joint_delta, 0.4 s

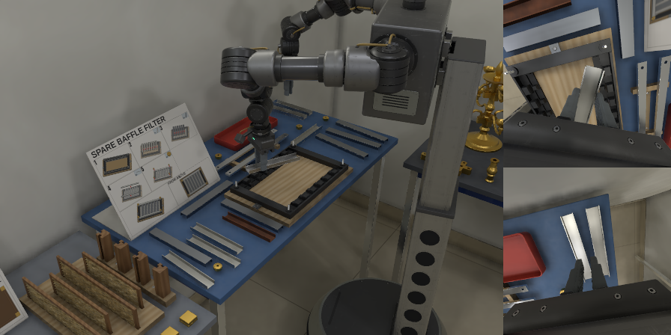R joints 83 43 -125 62 -52 14 -49, 558 -495 943, 0 1 -100, -28 -96 0, 14. L joints 89 13 -125 101 -54 -7 42, 455 123 964, -1 -2 -100, 72 -70 0, 29. Torso joints 927. Base. Camera -80 1573 1949, 31 -78 -54, -93 -36 -1

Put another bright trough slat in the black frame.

R431466489392552538474500 L476483496480496496077472 B500500500
